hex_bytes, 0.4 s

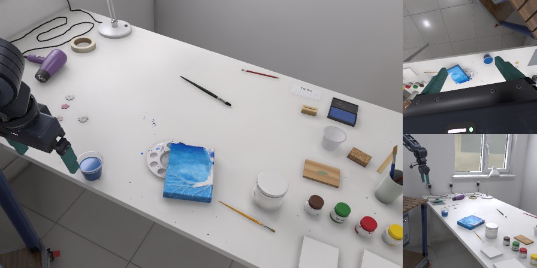R -259 524 423, 8 99 13, -94 3 35, 110. Camera 1633, 6 71 70, 100 -9 0

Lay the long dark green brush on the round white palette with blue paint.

6C37DA89B8197CF7705D1
